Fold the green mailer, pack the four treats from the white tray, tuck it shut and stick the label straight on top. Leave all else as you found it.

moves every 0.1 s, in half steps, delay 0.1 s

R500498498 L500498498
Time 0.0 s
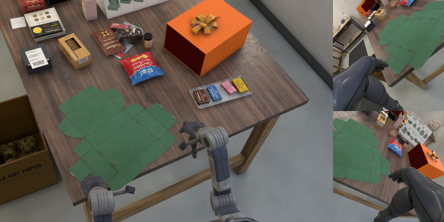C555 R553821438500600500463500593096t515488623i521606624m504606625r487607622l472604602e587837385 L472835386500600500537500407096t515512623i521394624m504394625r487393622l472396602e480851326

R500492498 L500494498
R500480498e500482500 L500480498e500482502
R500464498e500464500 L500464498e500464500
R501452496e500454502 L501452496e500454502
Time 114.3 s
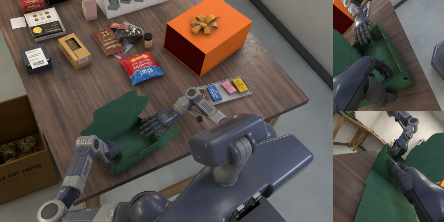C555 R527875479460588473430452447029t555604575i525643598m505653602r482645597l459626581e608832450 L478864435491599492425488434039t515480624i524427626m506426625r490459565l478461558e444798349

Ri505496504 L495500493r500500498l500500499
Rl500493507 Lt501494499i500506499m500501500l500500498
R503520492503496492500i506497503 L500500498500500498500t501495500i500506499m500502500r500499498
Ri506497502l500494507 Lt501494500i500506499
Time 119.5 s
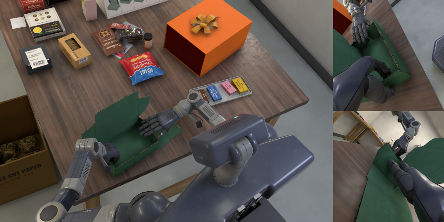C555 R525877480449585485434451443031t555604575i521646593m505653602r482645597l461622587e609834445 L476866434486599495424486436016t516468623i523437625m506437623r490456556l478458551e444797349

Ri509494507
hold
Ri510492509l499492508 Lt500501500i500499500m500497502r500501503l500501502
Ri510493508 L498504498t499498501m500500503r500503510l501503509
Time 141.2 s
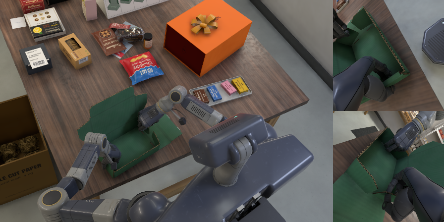C555 R511863477481597516419493442000t518535606i520549607m506544567r491540559l479540553e607829453 L474870433471594484426467441006t515466624i523445623m506445623r490456555l478458551e444793358

R495510491m500500497l500501498
R502516490502502500500r499501499
R504520490502502500500
R503520492502500500500m500501498r499501499l500501499
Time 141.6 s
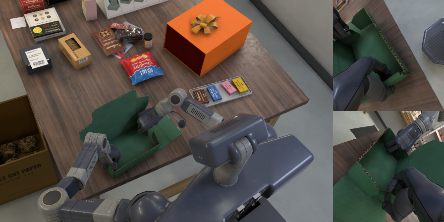C555 R511865475479596518419493442000t518536606i520549607m507544564r490541557l479541552e608831450 L474870433471594484426467441006t515466624i523445623m506445623r490456555l478458551e444793358

R503520496502500500500
hold
Rr500502499
hold
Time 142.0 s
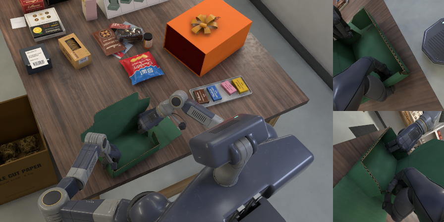C555 R511865475478596519419493442000t518536606i520549607m507545562r490543556l478541551e608832449 L474870433471594484426467441006t515466624i522446623m506445623r490457555l478458551e444793358

hold
Lt502484495i498507497m500504499r500501501l501501501
Lt504471488i497513494m500509495
Lt505464482i497517492m499513493
Li498516492
Lt506464482m500514493
Li498516492m502516491
Rt502517490i504484488 L499508496498498502500m501515492
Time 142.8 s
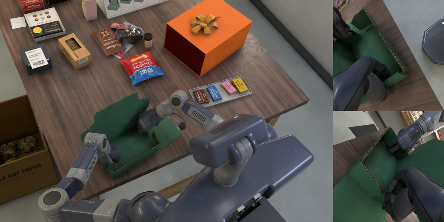C555 R511865475478596519419493442000t518536606i520549607m507545562r490543556l478541551e608832450 L474870433472595484425468442005t515465623i521446623m505445623r490457556l478459551e444793358

R503516496t500506497i501494496 Lm499514493l500499499
R503512496t500499500i500500501 Li501515493m498513493
R501508496t500497500i499502500 L499508496
R501494496t501496501i499503501
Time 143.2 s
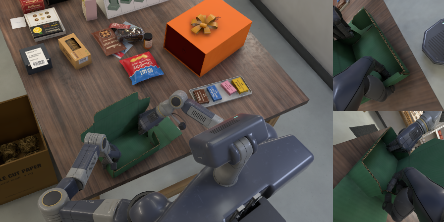C555 R511865475479596519419493442000t517535605i520550608m507545562r490543556l478541551e608832449 L475870433472595483426468441005t514465623i519447623m506445623r490457556l478458551e444793358

R501456494t500495501i499504500 Lt506464482m500514492
R504422488500502502500t499489500i498515500m500499505r500498504l500499504
R509428467495518503500t498484503i497522500m500498507r500499503l500499503
R515450446491534505500t497483509i496527506m500498508r500498507l501498505e522522463
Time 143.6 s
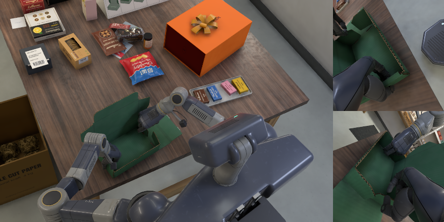C555 R512855473479596519417492444012t517526606i518560608m507544565r490542558l478541553e609831450 L475870433472595483425468442005t514465623i518446623m505445623r490457556l478458551e444793358

R517470428489544506500t499482516i498525517m500500506r500499504l500500503
R519480418487548506500t500474514i499526515m500500505r500500504l500500503
R520484414487550506500t501477507i501519508r500500502l500500503
R519484418489548506500t500486501r500500502l500500502e487548364
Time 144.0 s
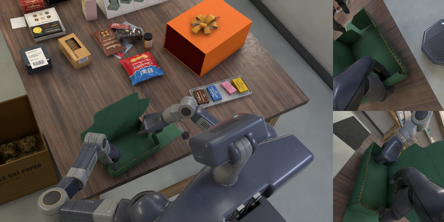C555 R516849458480597517404485475057t516498624i515596625m507543573r490541563l478540557e612842429 L475870433472595483425468442005t514465623i518446623m505445623r490457556l478458551e444793358

R510488435491538505500t499494499i500506499r500500502l501500501e481530386
R502496450493526503500r500500502l501500501e486514421
R495500457496520501500r500499501e502504462
R487502453496516501500r500499501l500499501e517498497
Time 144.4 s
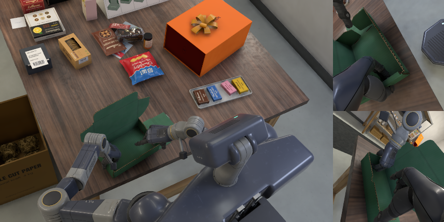C555 R517846444480597516402480502070t515488623i515604624m506543574r490541566l479540559e610846411 L475870433472595483425468442004t514465623i518446623m505445623r490457556l478458551e444793358

R467510438498508502500e502500498 Lt505464483m500515492
R447518427
R433524427
R431526439
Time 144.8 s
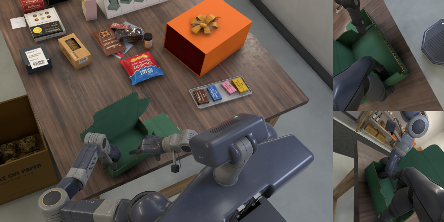C555 R509849431480597516403479508071t515488623i515604624m506543574r490540566l478539560e605847406 L475870433472595483426468442005t514465624i518446623m505445623r490457556l478458551e444793358

R435522460e439498426
R449516480e449494439
R473508492e472496471
Re493500495
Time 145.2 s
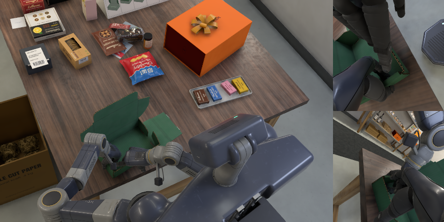C555 R496853423481597516402479508071t515488623i515604624m506543574r490540566l478539560e595846394 L475870433472595483425468442005t514465624i518446623m505445623r490457556l478458551e444793358

hold
Lt504465483
hold
hold
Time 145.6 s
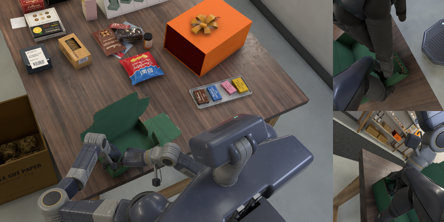C555 R496853423480597516403479508071t515488623i515604624m506543574r490540566l478539560e595846394 L475870433472595483425468442005t514465623i518446623m505445623r490457556l478458551e444793358

R502502500
hold
hold
R498504500
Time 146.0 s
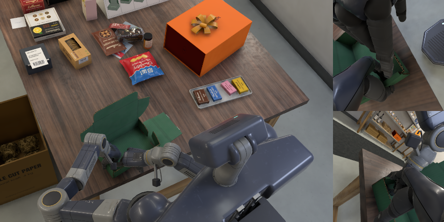C555 R496854423480597516403479508071t515488623i515604624m506543574r490540566l478539560e596846395 L475870433472595483425468442005t514465623i518446623m505445623r490457556l478458551e444793358

R494510497500498500500
R494518497
R498522500
R502524500
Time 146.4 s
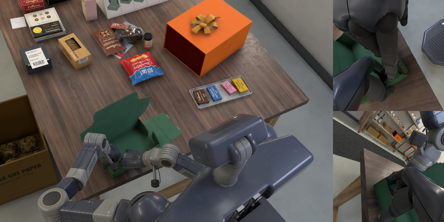C555 R494857423480597516403479507071t515488623i515605624m506543574r490540566l478539560e597847396 L475870433472595483425468442005t514465623i518446623m505445623r490457556l478458551e444793358

R504524501
R502522502
Lt503465483i501516492
Ri501495502
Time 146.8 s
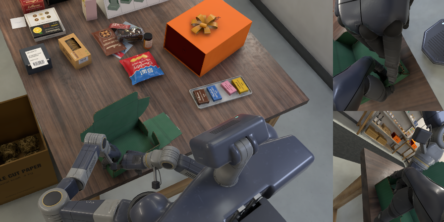C555 R494858423477596516403476507073t515488623i514610622m506543574r490540566l478539560e599847399 L475870433472595484426468441005t514465623i521447623m505445623r490457556l478458551e444793358

Ri502494503 Li499515493
Ri502493503 Li493511495
Ri502492503
Li495513494
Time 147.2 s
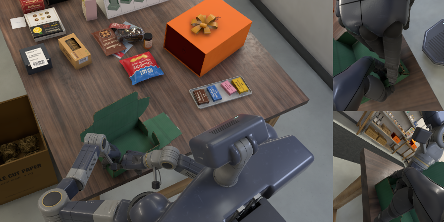C555 R494858423477596516403476507074t515488623i515610622m506543574r490540566l478539560e600847399 L475870433472595484426468441005t513465623i523446623m505445623r490457556l478458551e444793358

R504518501i501490504 Li498515493
R504522501
R504524501i501488504
R504526503i502487505 Lt504464483i494513494
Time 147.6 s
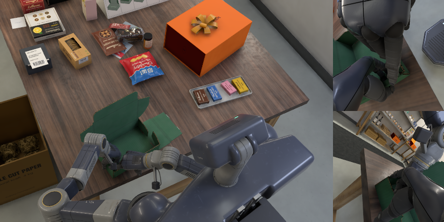C555 R494859423476596516403475507074t515488623i514611621m506543574r490540566l478539560e601847401 L475870433472595484426468441005t514466624i527447623m505446623r490457556l478458551e444793358

Ri502485505
Ri501483506
Ri499481506 Li495514493
Ri498480506
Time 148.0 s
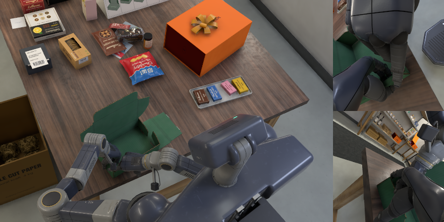C555 R493861422477596516403476506074t515488623i518611622m506543574r490540566l478539560e600847400 L475870433473595484426468441005t514465624i525446623m505445623r490457556l478458551e444793358

Ri498480506 Li495515492
Ri497479506
R509508506i497478506
R510486502i497480505
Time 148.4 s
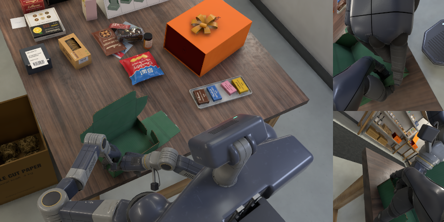C555 R494861422478596515403477506071t515488623i517604625m506543574r490540566l478539560e600847399 L475870433473595484426468441004t514464623i519445623m505446623r490457556l478458551e444793358

R510460500e471494467 Lt505467484i501518492r500500499
R514442498e470494469
R521442497i497492501e475494476
R515464494i499508498e484496483
